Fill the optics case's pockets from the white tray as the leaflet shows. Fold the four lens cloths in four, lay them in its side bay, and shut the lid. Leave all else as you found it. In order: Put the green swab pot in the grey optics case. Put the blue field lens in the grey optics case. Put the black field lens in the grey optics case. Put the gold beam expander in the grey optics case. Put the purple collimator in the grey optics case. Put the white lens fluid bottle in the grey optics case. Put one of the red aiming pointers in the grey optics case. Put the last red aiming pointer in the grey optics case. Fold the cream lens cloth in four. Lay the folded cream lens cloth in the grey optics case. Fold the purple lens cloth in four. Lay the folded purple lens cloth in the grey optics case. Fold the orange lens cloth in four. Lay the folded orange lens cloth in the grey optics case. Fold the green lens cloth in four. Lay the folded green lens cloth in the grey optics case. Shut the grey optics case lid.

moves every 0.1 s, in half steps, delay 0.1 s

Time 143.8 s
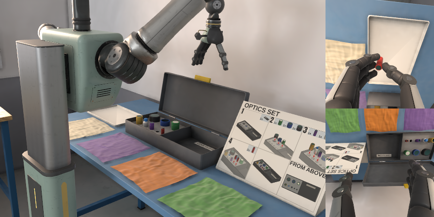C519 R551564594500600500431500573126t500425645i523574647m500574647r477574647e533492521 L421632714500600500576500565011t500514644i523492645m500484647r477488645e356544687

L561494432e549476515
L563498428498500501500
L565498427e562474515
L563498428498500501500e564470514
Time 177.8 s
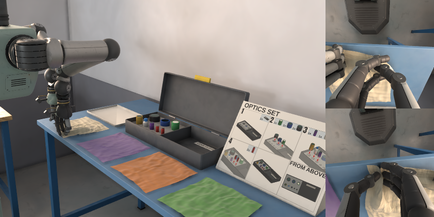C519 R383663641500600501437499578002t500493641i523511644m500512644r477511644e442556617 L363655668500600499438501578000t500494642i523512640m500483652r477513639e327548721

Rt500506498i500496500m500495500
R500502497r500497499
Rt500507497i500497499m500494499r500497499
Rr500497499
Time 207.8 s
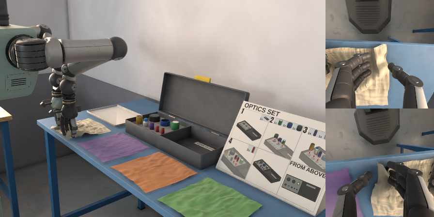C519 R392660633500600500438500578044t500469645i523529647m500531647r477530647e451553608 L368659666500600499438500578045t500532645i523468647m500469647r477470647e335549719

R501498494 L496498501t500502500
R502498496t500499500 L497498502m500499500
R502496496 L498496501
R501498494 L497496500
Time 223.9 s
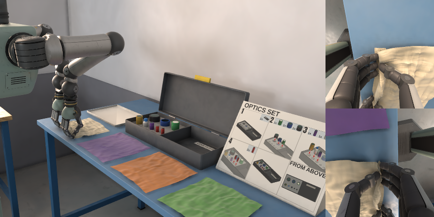C519 R393662637500600500420500440000t500493641i523508645m500511645r477508644e447548612 L372662668500600500580500560000t500506641i523490645m500490645r477490645e338549718

R502496499t500504499i500498500r500498500 Lt500497499i500503499m500503499
Rm500496499 L499498498r500502500
R499498498
Rt500504499m500495499 Li500501500m500503499r500502500
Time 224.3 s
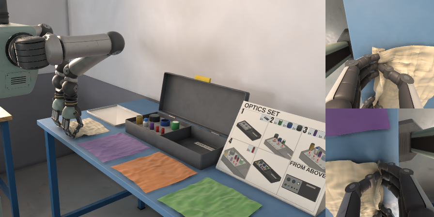C519 R393662637500600500420500440000t500493642i523507645m500511646r477506645e447548612 L372662668500600500580500560000t500505641i523492644m500491645r477493644e337548718

Ri500498500r500499500 Lt500497500
Rm500494499r500498500
Rt500505498 Li500501500m500503499
Ri500498499 Lt500497499i500502500m500504499r500502500
Rt500506498m500493498r500498500 Lm500505499
Lt500496499
Li500502500
Rt500506497r500498499 Lm500506499r500502500
R500498497i500498500m500492497 L500496497t500495498m500506498
R500494497 L500492497i500502500m500507498r500503500
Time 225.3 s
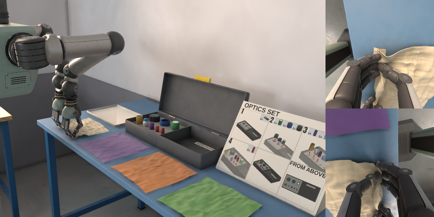C519 R393662637500600500420500440000t500494643i523505644m500511647r477504645e447547612 L372662668500600500580500560000t500504642i523495645m500490646r477494645e337548718

R499490498 L500490500r500503499
R500486500t500506497 L500486500t500495498
R504480502 L504482502i500502499
R508478504 L508478504t500495498m500507498
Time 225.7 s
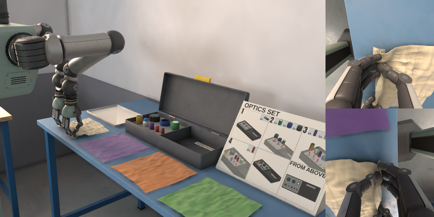C519 R394660637500600500420500440000t500494643i523503644m500511647r477504645e448545611 L372659668500600500580500559000t500503642i523496645m500491647r477497644e337546718

R511476507 L512474506r500501500
R512476506 L513476507t500495498m500508497
R508484504 L508484504r500501500
hold
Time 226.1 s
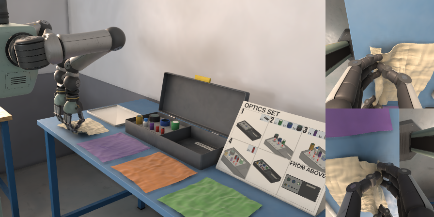C519 R396655639500600500420500440000t500494643i523503644m500511647r477504644e449542609 L375655670500600500580500560000t500503642i523497644m500491647r477497644e336543718

L499498498r500501500
hold
hold
R504494502 L503496500t500494497i500501500
R509486505 L508492504
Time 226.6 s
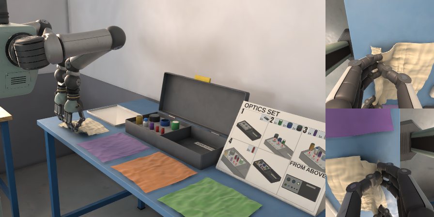C519 R396654639500600500420500440000t500494643i523503644m500511647r477504644e449541609 L375654670500600500580500560000t500502642i523497644m500491647r477498645e336543718

R513480510 L513488507
R515476513 L515486509m500509497r500501500
R518476514 L516484511
R519476515 L519484511
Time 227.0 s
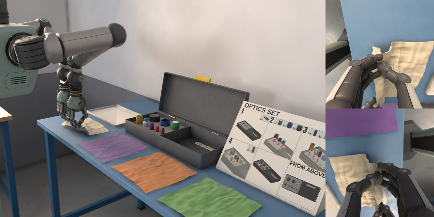C519 R400650642500600500420500440000t500494643i523503644m500511647r477504644e450538607 L378651672500600500580500560000t500502642i523498644m500490648r477499645e336541718

R519478518497500502500 L519486511498500501500
R522482518496500505500 L519490511498500504500
R525484519496500508500 L518492514496500505500
R526488518493500511500e504494492 L520494513493500508500
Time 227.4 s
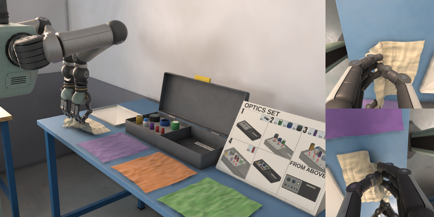C519 R405646647496600498420496440000t500494643i523503644m500511647r477504644e452535604 L382649675497600498580503560000t500502642i523498644m500490648r477499645e336539717

R525494519492500509500 L520496513493500511500
R526500520493500508500 L518500514495500509500
R525506519495500509500 L518504514495500509500
R525510519495500509500 L518506514493500508500
